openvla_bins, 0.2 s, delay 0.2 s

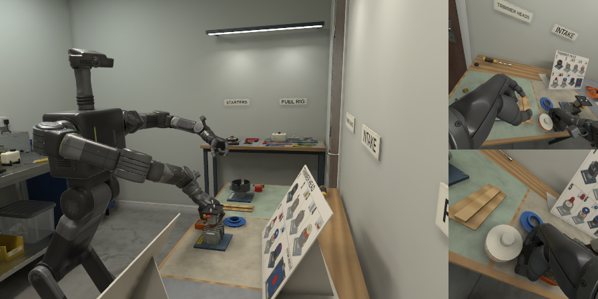R -51 297 1269, 6 96 29, 95 4 -31, 12, tips 17 28 106, 18 66 107, 6 44 74, -10 40 66, -22 39 60. L -22 27 1453, -5 73 -68, -100 1 8, 19, tips 15 -23 125, 15 -70 125, 7 -43 74, -9 -40 66, -21 -39 59. Base. Camera 1420, -3 -98 -20

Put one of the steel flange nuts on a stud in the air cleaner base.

128 129 129 125 128 129 33 128 128 128 128 128 128 128 128 128 128 128 128 128 128 128 128 128 128 128 128 128 50 128 128 128 128 128 128 128 128 128 128 128 128 128 128 128 128 128 128
